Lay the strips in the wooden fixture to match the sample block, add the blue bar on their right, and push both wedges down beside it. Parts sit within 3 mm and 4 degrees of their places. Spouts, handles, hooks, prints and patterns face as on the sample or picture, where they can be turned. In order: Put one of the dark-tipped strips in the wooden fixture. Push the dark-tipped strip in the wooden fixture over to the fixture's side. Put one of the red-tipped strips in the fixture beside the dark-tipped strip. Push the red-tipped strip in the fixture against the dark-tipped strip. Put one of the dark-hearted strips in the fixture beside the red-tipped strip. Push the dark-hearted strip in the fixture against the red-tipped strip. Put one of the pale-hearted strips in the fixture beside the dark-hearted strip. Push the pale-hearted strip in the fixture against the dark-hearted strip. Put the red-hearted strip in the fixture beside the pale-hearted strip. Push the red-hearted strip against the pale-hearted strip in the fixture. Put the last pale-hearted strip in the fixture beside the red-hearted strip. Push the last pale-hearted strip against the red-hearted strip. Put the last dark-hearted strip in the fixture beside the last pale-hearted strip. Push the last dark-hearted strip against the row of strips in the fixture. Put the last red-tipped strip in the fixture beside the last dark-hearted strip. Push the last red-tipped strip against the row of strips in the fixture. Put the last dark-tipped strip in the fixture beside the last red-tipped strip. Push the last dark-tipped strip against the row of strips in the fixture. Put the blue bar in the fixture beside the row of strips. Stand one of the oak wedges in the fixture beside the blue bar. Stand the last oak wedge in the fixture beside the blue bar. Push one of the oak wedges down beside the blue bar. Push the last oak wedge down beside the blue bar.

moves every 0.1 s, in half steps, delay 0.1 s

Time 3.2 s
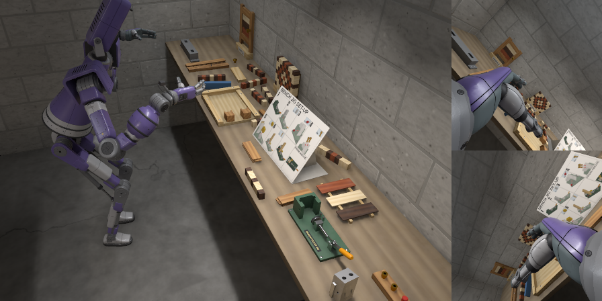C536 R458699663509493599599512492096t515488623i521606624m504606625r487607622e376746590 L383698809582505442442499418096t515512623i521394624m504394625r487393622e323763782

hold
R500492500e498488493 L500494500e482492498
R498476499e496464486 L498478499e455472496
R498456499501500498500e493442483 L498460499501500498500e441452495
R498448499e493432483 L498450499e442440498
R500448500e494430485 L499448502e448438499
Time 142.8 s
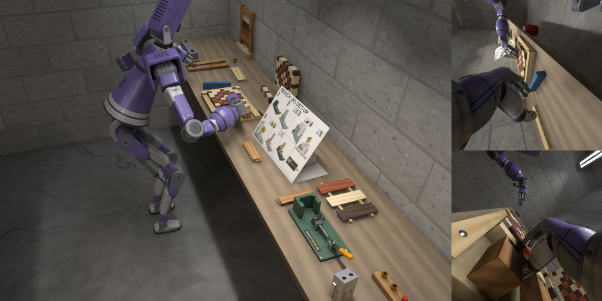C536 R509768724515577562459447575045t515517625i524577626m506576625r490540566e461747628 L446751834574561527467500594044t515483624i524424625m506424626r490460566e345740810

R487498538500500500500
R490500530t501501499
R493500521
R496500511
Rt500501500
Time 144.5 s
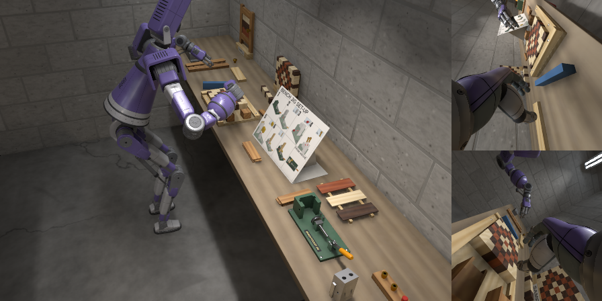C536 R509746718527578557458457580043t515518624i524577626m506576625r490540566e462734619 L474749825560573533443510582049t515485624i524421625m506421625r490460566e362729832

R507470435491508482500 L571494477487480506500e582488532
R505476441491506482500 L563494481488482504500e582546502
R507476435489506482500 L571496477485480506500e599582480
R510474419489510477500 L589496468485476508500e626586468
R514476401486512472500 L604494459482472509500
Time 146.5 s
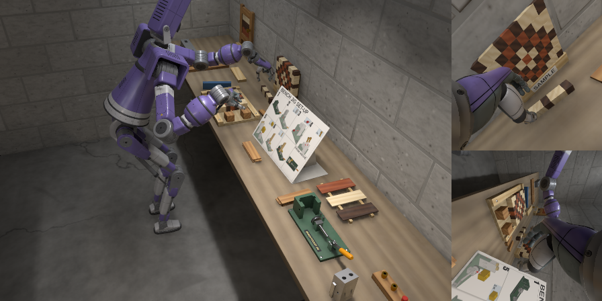C536 R518731664574562527466500594044t515518624i524577626m506576625r490540566e433736611 L559755782502600504401503486049t515485624i524421625m506421625r490460566e464728790

L513534494496494501500e506488496
L502520501
hold
L500504500
hold
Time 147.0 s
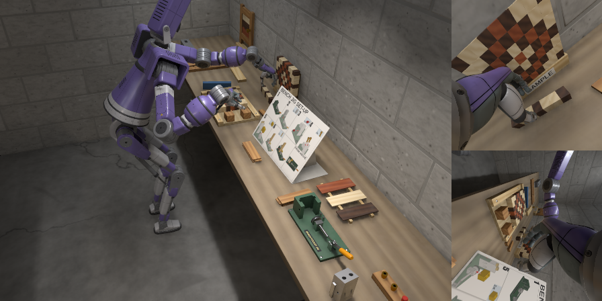C536 R518731664574562527466500594044t515518624i524577626m506576625r490540566e433736611 L563761778500600500402500479049t515485624i524421625m506421625r490460566e466723787

hold
L500514500t500494500i500505500m500504500
L500530500
L500540500i500505500m500504500
L500540500t500495500i500505500m500504500e496506505
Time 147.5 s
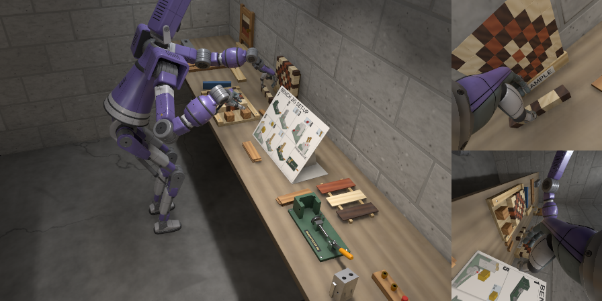C536 R518731664574562527466500594044t515518624i524577626m506576625r490540566e433736611 L563764778500600500402500479042t515482625i524425625m506424625r490460566e466724786

L498538499500498500500t500496500i500505500m500504500
L499530502t500496500i500505500m500504500
L500524500t500496500i500505500m500504501
L500516500t500496500i500505500m500504501
Lt500495500i500505500m500504500
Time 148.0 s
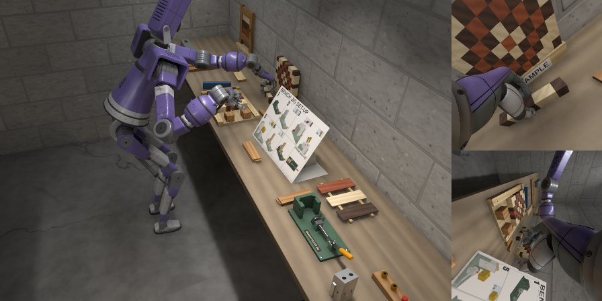C536 R518731664574562527466500594044t515518624i524577626m506576625r490540566e433736611 L563773778500600500402500478030t515476625i524432625m506429625r490460566e465726786

Lt500495500i500505500m500506500
Lt500500499i500499500m500506500
Li500499500
Lt500494499i500503499m500501499
Lt501487498i499506499m500502498r500500498
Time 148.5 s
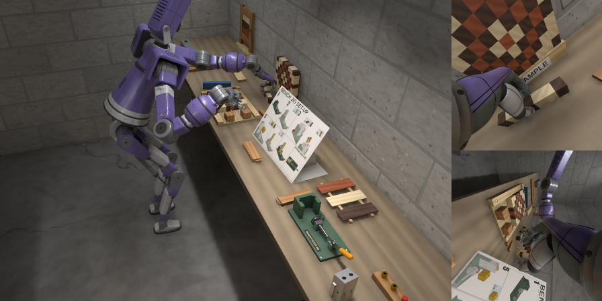C536 R518731664574562527466500594044t515518624i524577626m506576625r490540566e433736611 L563774778500600500402500478025t515475624i524434626m506436626r490460566e465726786

L500498500t501483496i499508498m500504497r500500497
L500480500t501485496
L500458500i499508498m500506498r500500497
L499432496498504499500r500500497
L495422490499510502500
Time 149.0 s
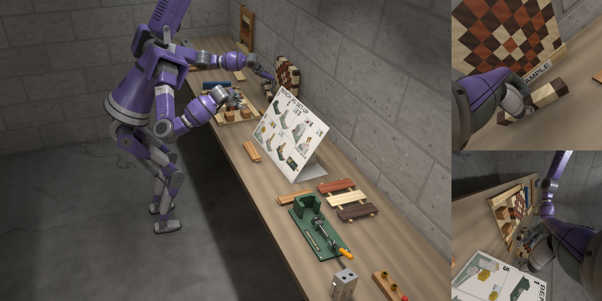C536 R518731664574562527466500594044t515518624i524577626m506576625r490540566e433736611 L563770778500600500402500478021t515471624i524435626m506435625r490460562e465726787

L490436478499522502500r500499497
L486456466500532500500
L484484461497536501500
L482494458497540501500t502487497r500499497
L482500458497540501500
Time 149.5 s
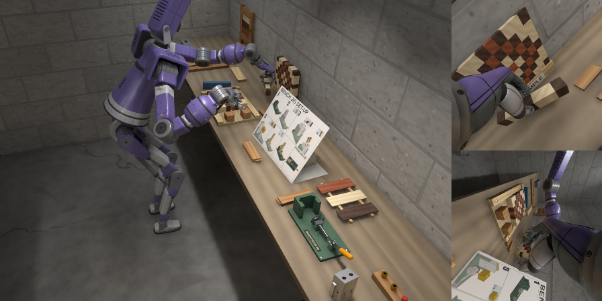C536 R518731664574562527466500594044t515518624i524577626m506576625r490540566e433736611 L561756772499600499400499499021t515471624i524435626m506435625r490459558e466723790

L480498458497538501500
L477498456497538501500
L471498454497538501500
L465500453497538501500e494510506
L458500448497540501500
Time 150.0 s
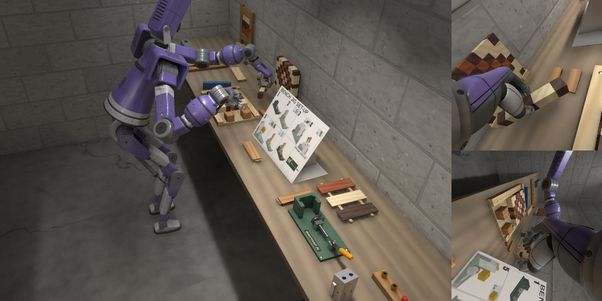C536 R518731664574562527466500594044t515518624i524577626m506576625r490540566e433736611 L555756760498600498406499534022t515472625i524435626m506435625r490458556e464726790

L452500448499540502500
L446500446499538502500
L439500442497538501500
L437498443497538501500
L431498441497538501500
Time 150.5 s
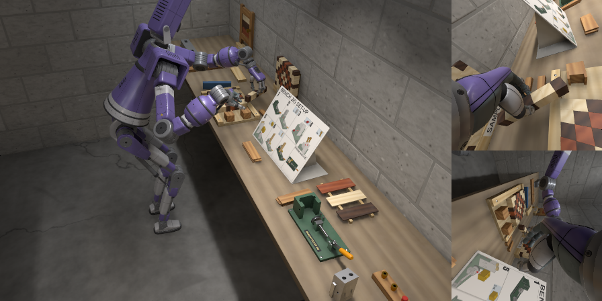C536 R518731664574562527466500594044t515518624i524577626m506576625r490540566e433736611 L542756746497600498424499565022t515472625i524435626m506435625r490458556e462731791

L424498437497540503500
L422500436499540504500
L422502436499538502500
L429506441497536501500
L434514446497534503500
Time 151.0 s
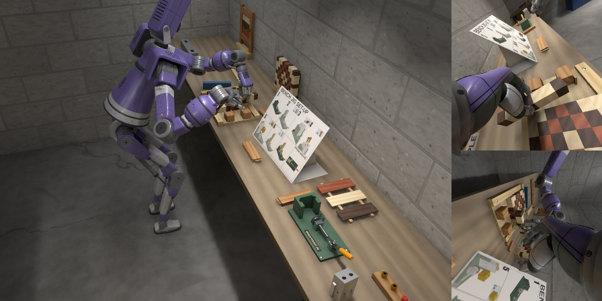C536 R518731664574562527466500594044t515518624i524577626m506576625r490540566e433736611 L522756730496600498451499587022t515472625i524435626m506435625r490458556e459737789

L455522464499522502500
L475528479499512502500
L492520493
hold
hold
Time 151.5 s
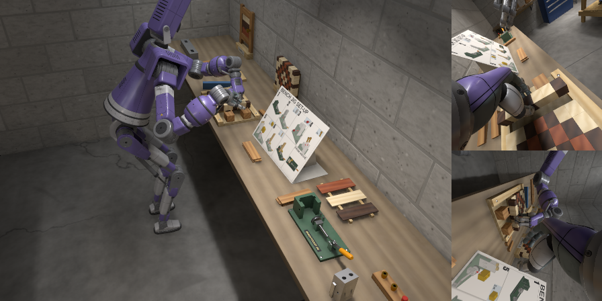C536 R518731664574562527466500594044t515518624i524577626m506576625r490540566e433736611 L512761721494600498468500595022t515472625i524435626m506435625r490458556e456742787

L500500500
L501502498
L502510494499498502500
L506516489501496503500
L505520491
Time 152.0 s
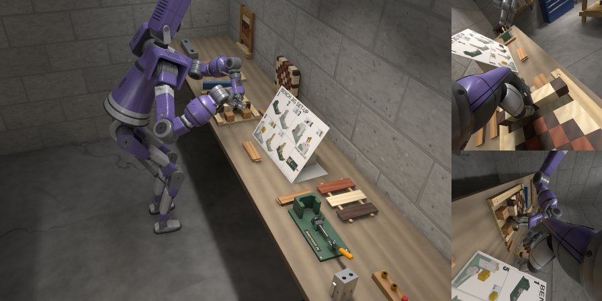C536 R518731664574562527466500594044t515518624i524577626m506576625r490540566e433736611 L512763720493600498467500594022t515472625i524435626m506435625r490458556e456742786

L503518497
L502518501
L502516501501500496500
L500514500502500494500
L498510499500500494500
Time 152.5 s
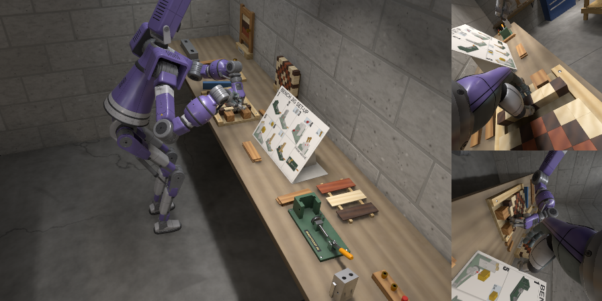C536 R518731664574562527466500594044t515518624i524577626m506576625r490540566e433736611 L513767719494600499466499594022t515472625i524435626m506435625r490458556e455743785

L497508501502500494500
L497506501502500494500
L498504499
hold
hold
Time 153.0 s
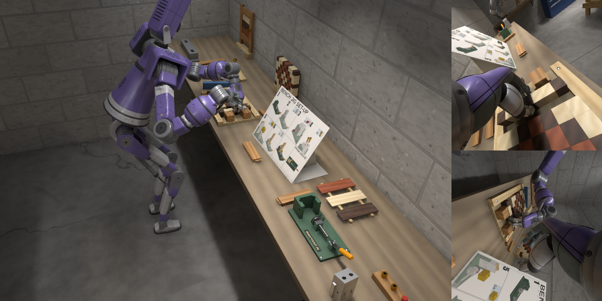C536 R518731664574562527466500594044t515518624i524577626m506576625r490540566e433736611 L513769719498600500466500594022t515472625i524436626m506435625r490458556e454745786

L498502499t501490497i499506498m500505498r500499500
Lt500497499i500502499m500502499r500499500
L499504502t500501500i500499500m500499500r500501500
L499504502502500501500t500501500i500498500m500498500r500501500
L500502500508500503500t500501500i500498500m500497500
L501498496515502505500t500502500i500497500m500497500
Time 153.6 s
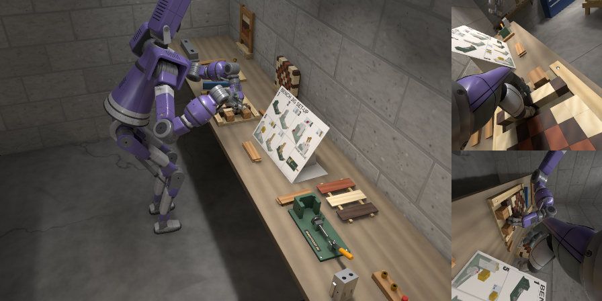C536 R518731664574562527466500594044t515518624i524577626m506576625r490540566e433736611 L512770720498600501466499594025t515474625i524434626m506433625r490458556e453745786

L502496494523502506500t500505500i500494500m500495500r500500502
L503496492529502508500t500504500r500501505e537454483
L501496492532502511500i500497500r500501505e544440481
L502496494532502511500r500501506e542438476
L503496492533502509500r500501505e538436468
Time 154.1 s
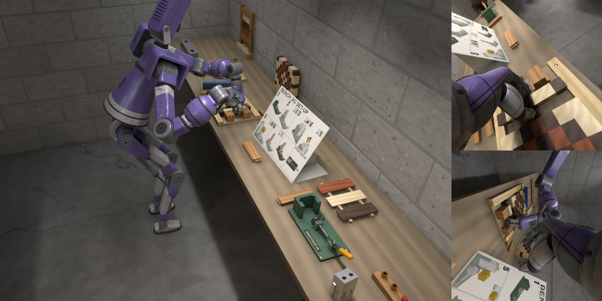C536 R518731664574562527466500594044t515518624i524577626m506576625r490540566e433736611 L512769719491597524469474591035t515478625i524428625m506428625r490459561e461736782

L500496494531500508500r500501504e530442468
L497496503523500506500
L495498515515500505500r500500501e511472497
L492500523508502503500e506478521
L492500529e503480535
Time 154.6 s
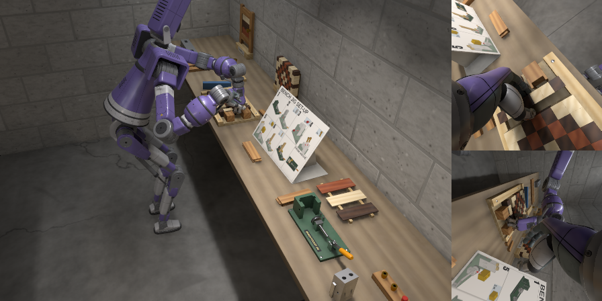C536 R518731663574562527466500594044t515518624i524577626m506576625r490540566e433736611 L512768721485588544472453584035t515478625i524428626m506428625r490460565e468723776

L491500527500500500500e501486534
L493500521e499490527
L497500509
Lm500501500
Li499502500
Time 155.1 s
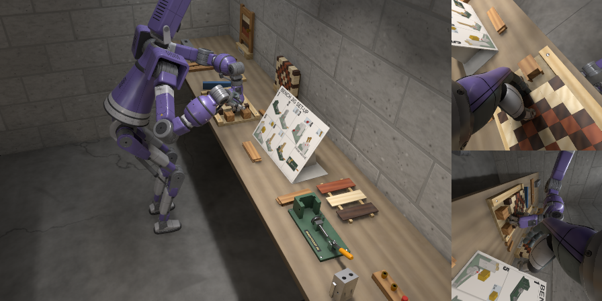C536 R518731663574562527466500594044t515518624i524577626m506576625r490540566e433736611 L510768725485588545472453584036t515478625i524427626m506427625r490460566e468720783

L499500502
R499502502t500498500i500502499m500502500 L499498502m500502500
R496514505498502506500 L500482500e505480504
R492532512497506514500t500498500i500501500 L502462501e510460508
R484550528497508522500 L501440517499500497500i500503499e507456523
R480562546497510528500 L498434539498502493500m500502499e498468546
R475562568494510530500 L494448570497502489500i501500500m500500499e484482575
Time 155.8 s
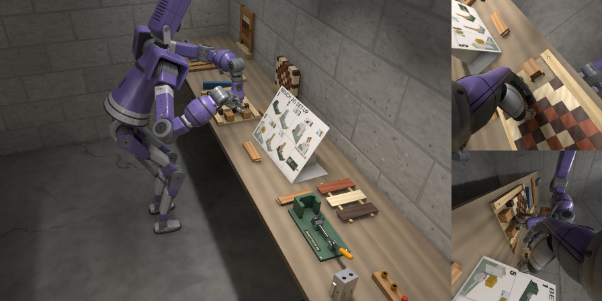C536 R516738666569569523470498595047t515516624i524578625m506578625r490540566e432736611 L510761727486588545472453584035t515478625i523429626m506429626r490460566e470714785

R474558586494510532500 L492468594499502485500i500499500m500499500e470492597
R474544599494510530500 L491482609497504482500e457502604
R477534602497508527500 L491486609497504482500i500499500e446512598
R482520587498506518500 L491490590498502487500
R486512567500504513500 L492494569499502491500
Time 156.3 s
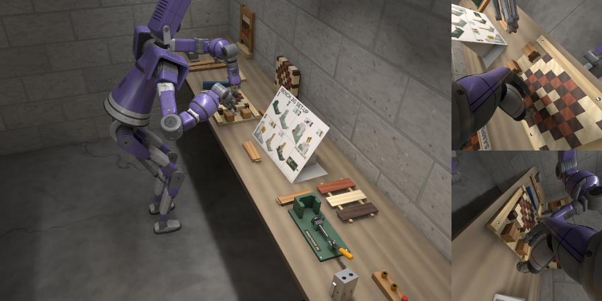C536 R508752688550586514479497598047t515516624i524578626m506578625r490540566e442726608 L509752750500590543468460586035t515478625i523429625m506428625r490460566e461712809

R489508558501504511500e565448502 L495494559501502492500
R491506554501504511500e561474514 L494494555499502491500
R491506554499504510500e551528530 L492494556499502491500
R489504559499502510500e547574549 L491496560499502489500
R487504563499502510500 L490494562499502489500
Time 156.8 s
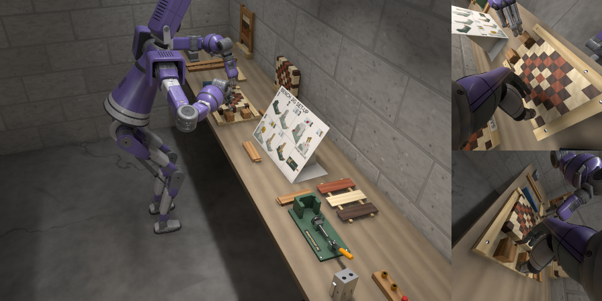C536 R505755703541591510484496599047t515516624i524578626m506578625r490540566e458719610 L507750767509591541466464587035t515478625i524429625m506428625r490460566e450713822

R487504576499502510500 L482494572498502487500
R484502594498504512500 L470494589497504482500
R481500609497504514500 L456494601497504478500
R482496612497504514500 L445496602495506477500
R482496612498504512500 L438498597496506475500
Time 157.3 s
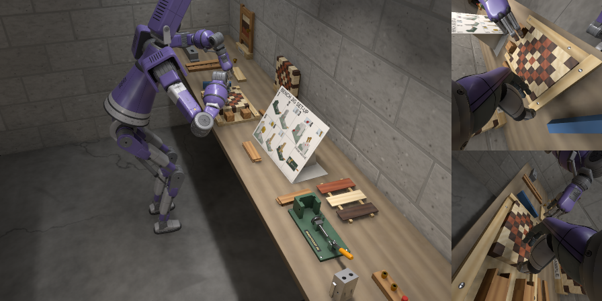C536 R500756725531595507487497599047t515516624i524578626m506578625r490540566e474740633 L501748787524589540464470588035t515478625i524429625m506428625r490460566e429714837

R482494610498504512500 L431500593496504475500
R482494612500504513500 L422504588496504473500
R482494612500504513500 L415506584496506473500
R482494610498504512500 L413506577496506475500
R482494610498504512500 L411504572496506475500
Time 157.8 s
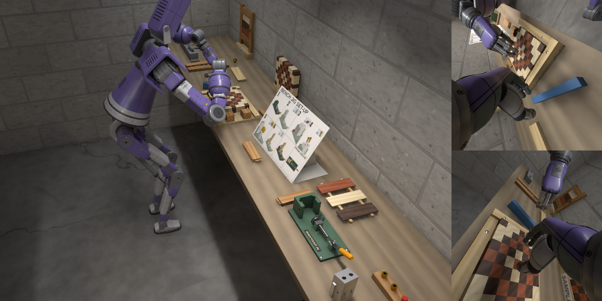C536 R495755754520598504491497600047t515516624i524578626m506578625r490540566e486747666 L483749811546582534463482591035t515478625i524429625m506428625r490460566e387704846

R483494608498504512500 L410506567496506473500e372406455
R483496602501504511500e510478590 L412506563498504474500e387450448
R484496598501504511500e509470581 L415506560497502476500e394492444
R485496602501506511500 L415508554497504478500
R484496606500504513500 L420510545497506478500
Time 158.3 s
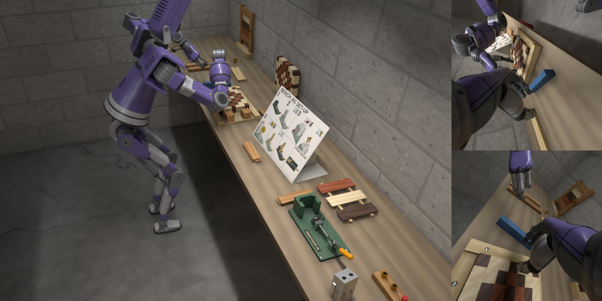C536 R490754782509600501495499600047t515516624i524578626m506578625r490540566e489742693 L460750827564570530464493593035t515478625i524429625m506428625r490460566e354686835

R484504604498504512500e494462582 L436508534497504482500e435544449
R486512586499504508500e504452556 L460506520497504489500e459540465
R494524555503502505500e510464528 L480504508e480524483
R499528527503502503500e509482505
R501520509
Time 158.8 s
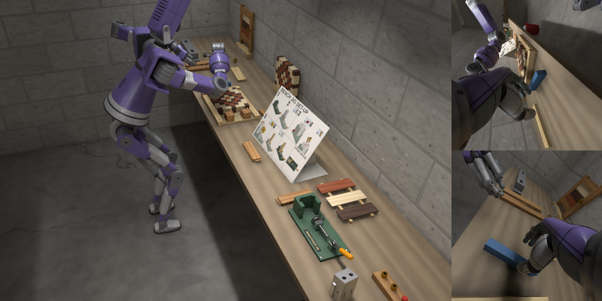C536 R485756805501600499498501600047t515516624i524578626m506578625r490540566e488732712 L446751835574561526466500594035t515478625i524429625m506428625r490460566e339695823

hold
hold
hold
R503514499t500504500i500496500m500496500e506496494
R503530497500498500500t500505500i500495500m500495500e510494489
